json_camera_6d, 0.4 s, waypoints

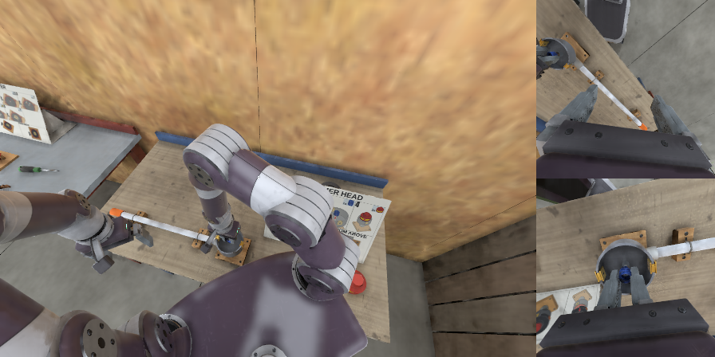R -144 220 767, 1 58 81, -96 -22 16, 21. L -375 190 559, 0 58 81, -91 33 -24, 94. Base. Camera 887, 0 -58 -81
{"right": {"position": [-0.144, 0.220, 0.767], "rotation": [-0.274, 0.783, -0.558, -0.962, -0.219, 0.164], "gripper": 0.021}, "left": {"position": [-0.375, 0.190, 0.559], "rotation": [0.407, 0.742, -0.533, -0.913, 0.331, -0.238], "gripper": 0.094}, "base": [0.000, 0.000, 0.000]}

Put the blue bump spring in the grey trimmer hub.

{"right": {"position": [-0.145, 0.226, 0.775], "rotation": [-0.274, 0.784, -0.558, -0.962, -0.220, 0.163], "gripper": 0.000}, "left": {"position": [-0.375, 0.190, 0.559], "rotation": [0.407, 0.741, -0.533, -0.913, 0.330, -0.239], "gripper": 0.094}, "base": [0.000, 0.000, 0.000]}
